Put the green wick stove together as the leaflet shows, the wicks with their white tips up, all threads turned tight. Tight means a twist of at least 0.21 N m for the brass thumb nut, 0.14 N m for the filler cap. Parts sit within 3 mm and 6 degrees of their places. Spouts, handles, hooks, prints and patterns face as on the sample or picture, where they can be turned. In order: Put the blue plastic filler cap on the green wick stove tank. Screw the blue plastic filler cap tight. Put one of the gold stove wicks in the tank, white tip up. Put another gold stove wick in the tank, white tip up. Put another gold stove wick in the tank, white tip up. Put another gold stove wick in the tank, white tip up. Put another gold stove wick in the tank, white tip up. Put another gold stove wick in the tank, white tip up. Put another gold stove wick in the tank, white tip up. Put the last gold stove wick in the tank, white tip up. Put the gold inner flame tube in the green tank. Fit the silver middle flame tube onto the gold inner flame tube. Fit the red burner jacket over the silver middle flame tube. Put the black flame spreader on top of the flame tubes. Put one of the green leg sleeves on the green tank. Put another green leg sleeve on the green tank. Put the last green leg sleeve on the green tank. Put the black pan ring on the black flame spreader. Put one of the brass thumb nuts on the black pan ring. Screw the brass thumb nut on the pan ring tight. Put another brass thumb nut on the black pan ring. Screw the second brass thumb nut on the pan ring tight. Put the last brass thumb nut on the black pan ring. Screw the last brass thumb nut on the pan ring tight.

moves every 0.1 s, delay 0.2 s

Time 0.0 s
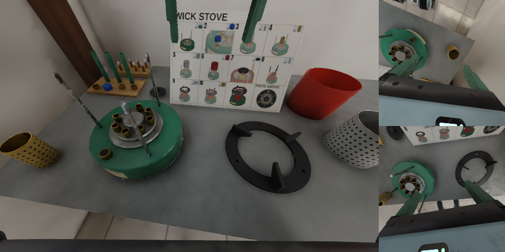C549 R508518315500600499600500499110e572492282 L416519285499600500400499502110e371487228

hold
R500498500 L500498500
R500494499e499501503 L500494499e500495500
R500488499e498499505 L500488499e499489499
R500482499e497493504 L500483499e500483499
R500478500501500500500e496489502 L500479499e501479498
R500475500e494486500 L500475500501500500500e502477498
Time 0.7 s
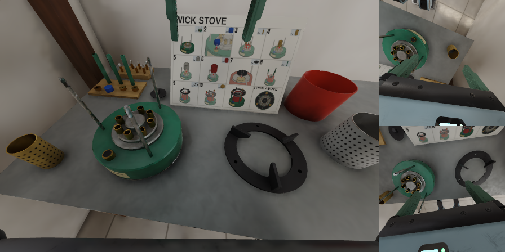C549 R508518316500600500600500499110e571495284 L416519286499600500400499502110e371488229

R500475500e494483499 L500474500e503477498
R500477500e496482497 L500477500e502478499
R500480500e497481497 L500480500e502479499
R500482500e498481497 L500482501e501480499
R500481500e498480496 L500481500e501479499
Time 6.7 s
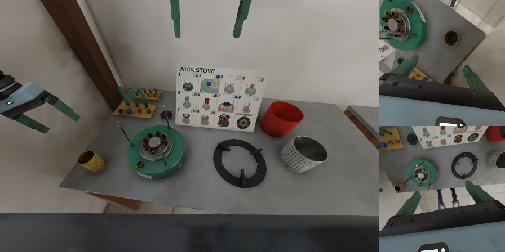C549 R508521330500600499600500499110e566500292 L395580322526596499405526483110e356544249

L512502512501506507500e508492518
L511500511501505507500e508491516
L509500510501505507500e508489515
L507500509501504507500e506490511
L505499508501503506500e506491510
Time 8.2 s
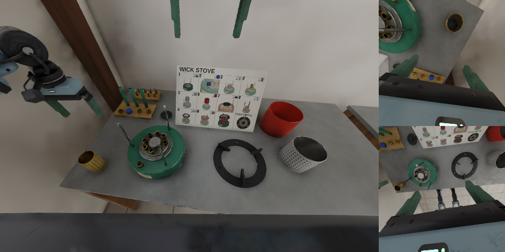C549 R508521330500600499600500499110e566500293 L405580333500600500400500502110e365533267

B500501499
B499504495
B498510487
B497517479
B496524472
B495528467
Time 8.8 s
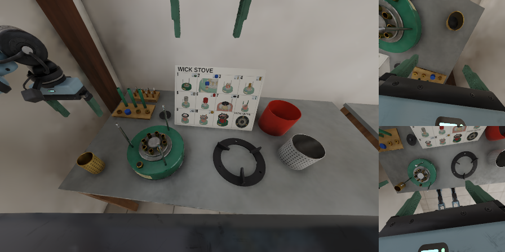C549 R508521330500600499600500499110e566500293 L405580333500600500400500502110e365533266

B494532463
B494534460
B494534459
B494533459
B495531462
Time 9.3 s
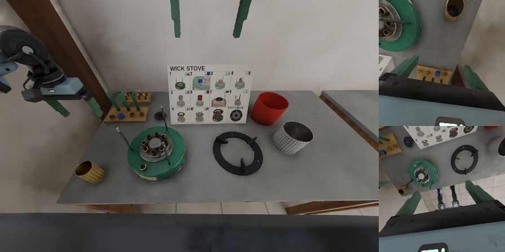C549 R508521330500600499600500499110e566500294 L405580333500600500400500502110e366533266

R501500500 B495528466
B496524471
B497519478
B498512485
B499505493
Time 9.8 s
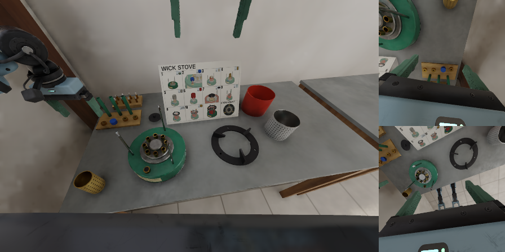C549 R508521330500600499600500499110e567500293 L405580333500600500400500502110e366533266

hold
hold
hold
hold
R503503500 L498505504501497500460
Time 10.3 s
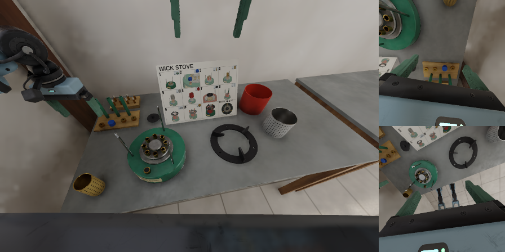C549 R508521330500600499600500499110e566500293 L405580333500600500400500502110e365533267

R509508500e513500499 L497510509501493501460
R518515501e524498496 L495519517502486502460
R525520501e532496493 L492527524504480502460
R530526501e537498491 L489534529505476503468
R533529500e539504492 L488537532505474503500
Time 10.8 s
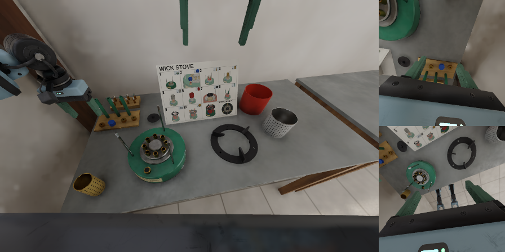C549 R513526330500600500600500499110e572500292 L403586339498600502401499486068e367534269

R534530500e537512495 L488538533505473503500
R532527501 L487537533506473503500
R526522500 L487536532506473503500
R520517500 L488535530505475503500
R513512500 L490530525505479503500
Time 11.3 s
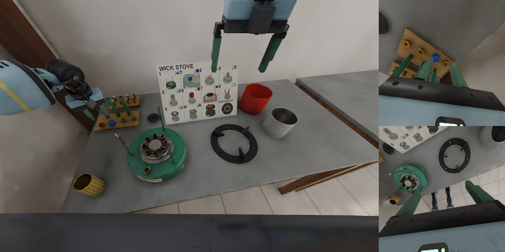C549 R531541330500600500600500499110e591504288 L397606356490599509420498441043e373541278

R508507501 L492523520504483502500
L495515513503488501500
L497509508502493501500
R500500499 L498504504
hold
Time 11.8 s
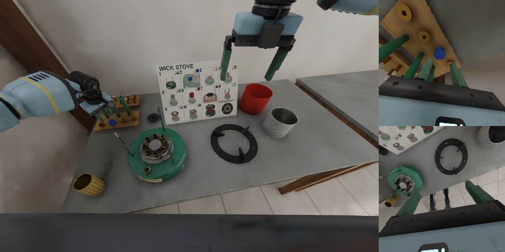C549 R536545330500600499600500499110e598507287 L393619367484598511443500418043e383548287

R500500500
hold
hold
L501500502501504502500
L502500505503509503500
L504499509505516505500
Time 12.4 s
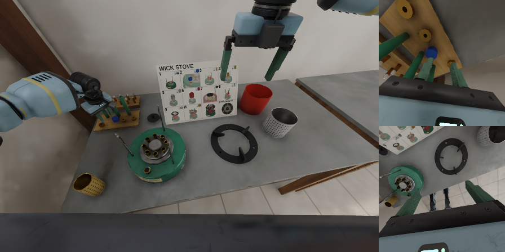C549 R536545330500600499600500499110e598507287 L392620367483598512443500418043e384549288

L505499513507522507500
L505499513508523508500
L505499511507520507500
L504499508505515505500
L502499505503509503500
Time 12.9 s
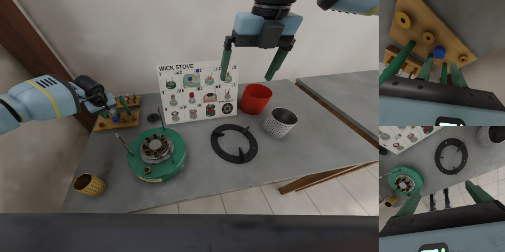C549 R536545330500600499600500499110e598507287 L395619373479593529419500442043e382548286

L501500502
hold
L500500500500500500500
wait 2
L501504500
L501509501
L501513501
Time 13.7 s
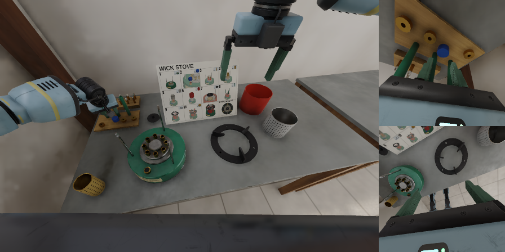C549 R536545330500600499600500499110e598507287 L396619375479591535413499452043e381548286

L500515500
L500516500
L500516500e504504502
L500513500
L500508500
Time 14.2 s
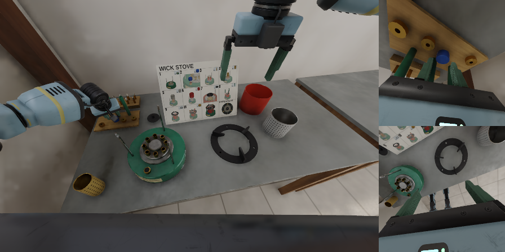C549 R536545330500600499600500499110e598507287 L396626375479591535413499451043e383551287

hold
hold
hold
L500500500500500500482
hold
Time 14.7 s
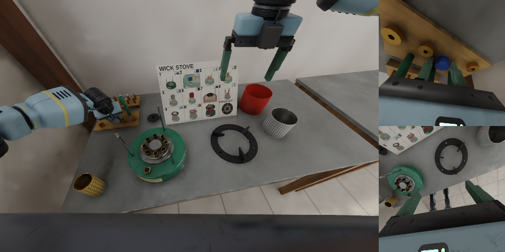C549 R536545330500600499600500499110e598507287 L396630375479591535413499451043e384553287

hold
hold
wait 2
L500494500
L500487499
L500482497
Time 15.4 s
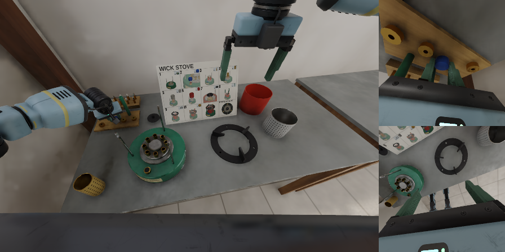C549 R536545330500600499600500499110e598507287 L396630375479591535413499451033e384553287

L500479493
L500472484500498500500
L500464475500496500500
L501460469500496500500
L501459467499496500500
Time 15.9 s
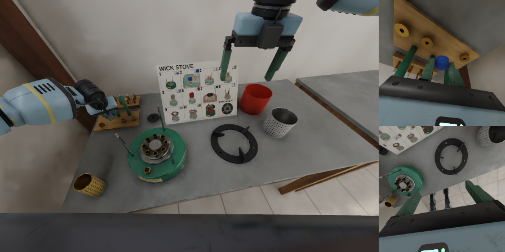C549 R536545330500600499600500499110e598507287 L396617370478591535414499450033e379547283

L502460466499496500500
L504460466499495500500
L507462464499495500500
L511464462499495500500e489485482
L515467461500494500500
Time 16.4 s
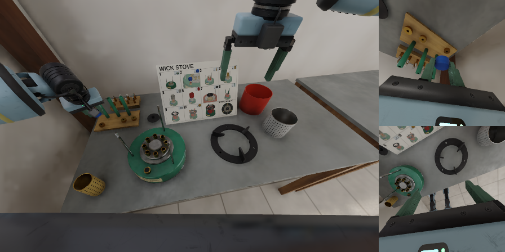C549 R536545330500600499600500499110e598508287 L397595352475591534418499443033e368539271

L519470461500493500500
L523474460499492500500
L526477460499491500500
L529481460499491500500
L532484461499491500500
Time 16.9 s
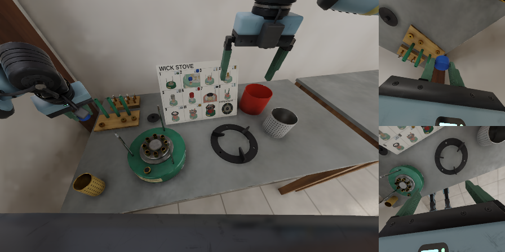C549 R536545330500600499600500499110e598507287 L407578330471591531426499433033e363532264

L536489462499491500500e514485517
L539494464499491500500e518482522
L541500466499491500500e525477526
L544507470499492500500e533469529
L544516476499493500500e539477533
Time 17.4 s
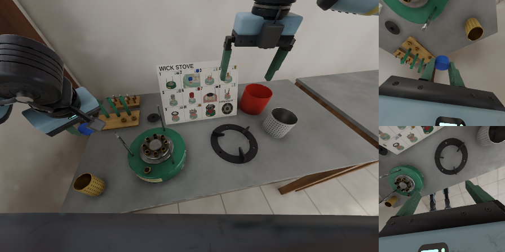C549 R536545330500600499600500499110e598508287 L425572310467591526438499422033e369526270

L543523482499493500500e543492537
L541530487499494500500e543503537
L539534491500494499500
L533538493500495499500
L527540494500496500500
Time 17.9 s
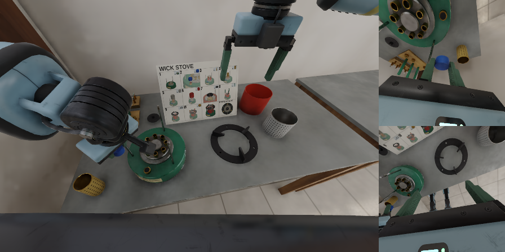C549 R536545330500600499600500499110e598507287 L448584298463591521448498414033e390517288

L518537496
L510531498
L504522499
L501513500
L500506500
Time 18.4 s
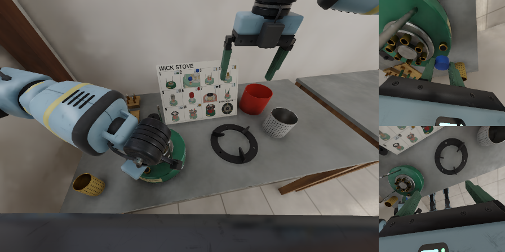C549 R536545330500600499600500499110e598507287 L459603296462591519453498412033e407529300

hold
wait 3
L501501500
L501503500
L501505500
L501506500e502500501
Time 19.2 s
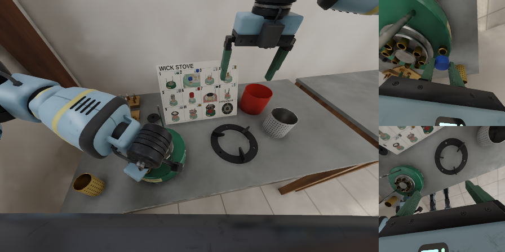C549 R536545330500600499600500499110e598507287 L459605296463591519452499412033e408531300

L501506500
L501505500
L501506500
L501505501
L501505500
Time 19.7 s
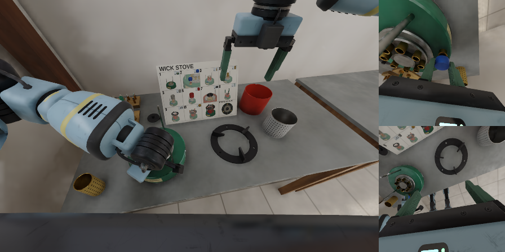C549 R536545330500600499600500499110e598508287 L460609296463591519452499412033e409533301

L501506500
L500506500
L500505500
L500505500
L500506500
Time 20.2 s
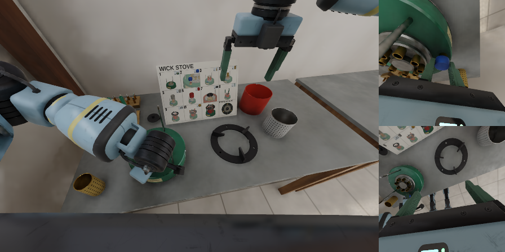C549 R536545330500600499600500499110e598508287 L460612296463591519452499412033e410535302

L500508500
L500507501
L500500500
L501500501
hold
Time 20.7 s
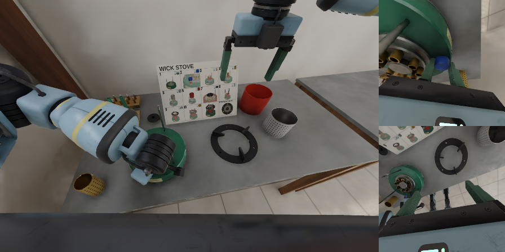C549 R536545330500600499600500499110e598508287 L460614296462591519452499412033e410536302

hold
hold
hold
L500500500
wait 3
L500500500500500500510
L500500500500500500508
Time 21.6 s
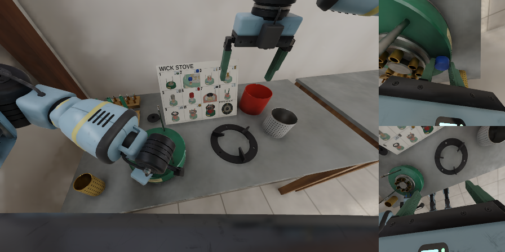C549 R536545330500600499600500499110e598508287 L460614296462591519453499412033e410536302

hold
L501500500499500498500
L501500501498500495500
L501500501497500493500
L500501500496500492500
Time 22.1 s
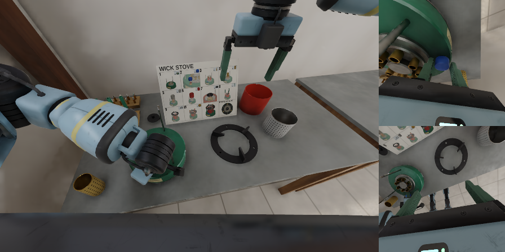C549 R536545330500600499600500499110e598508287 L460614296463591518453499412041e410536302

L500501499496500491500
L501500500495500490500
L501500500495500490500
L500500500495500490500
L500500500496500490500
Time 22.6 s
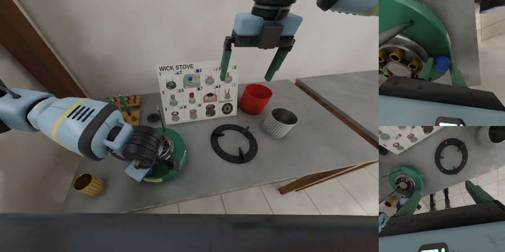C549 R536545330500600499600500499110e598508287 L460614296478597511452499412041e399538297

L501500500496500491500
L501500499496501492500
L501500499497500494500
L500500500498500496500
hold
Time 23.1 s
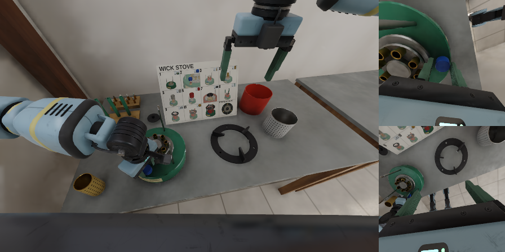C549 R536545330500600499600500499110e598508287 L461614296495600503452500412041e389540291

hold
L500500500500500500485
L500500500500502500500
L500500500500507500500
L501500501500523500500e501496501
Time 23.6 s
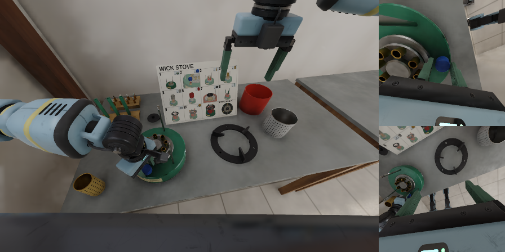C549 R536545330500600499600500499110e598508287 L461614296499600501452500412039e386540290

L501501501500540500500
L501501501500548500500e501495501
L501501501500549500490
L501501501499549500500e503494502
L501501501499549500500
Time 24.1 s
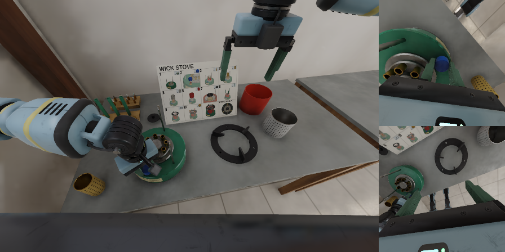C549 R536545331500600499600500499110e598508287 L461614296499600501415499448033e387539290

L501501501500549500500
L501501501500550500500e502495501
L501501501500550500500
L501501501500549500500
L501501501499549500500e501496501
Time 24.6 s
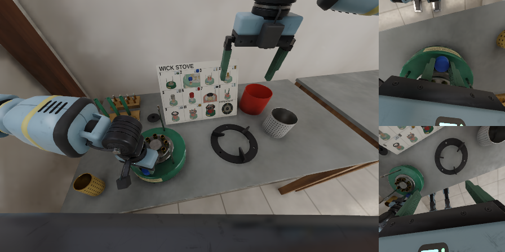C549 R536545330500600499600500499110e598507287 L461614296499600501407498536033e388536291

L501501501499546500500
L501500501500529500500
hold
L501500501500502499500
hold
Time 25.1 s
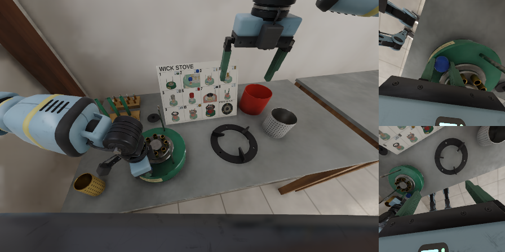C549 R536546331500600499600500499110e598508287 L460615296498600501460498592033e388535291

hold
L501500500500498500510
L500500500500493500508
L500500500500477500500e499499500
L500500499500461500500
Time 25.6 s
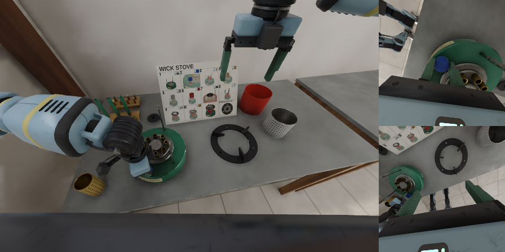C549 R536545331500600499600500499110e598508287 L461615296498600501460498592037e388535291

L500500499500454500500
L500500500501452500500
L500500500501452500500e497502499
L500500500501452499500
L500500500501452500500
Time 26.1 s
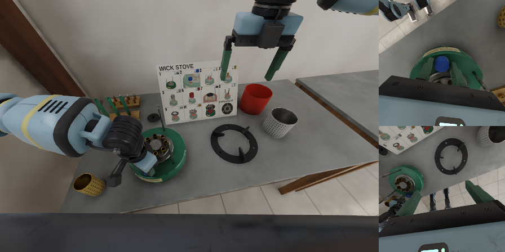C549 R536545330500600499600500499110e598507287 L461614296498600501411498546041e388536291

L500500500500452500500e500503500
L500500500500452500500
L500500500500452500500
L500500500501452500500
L500500500501452500500e498504499
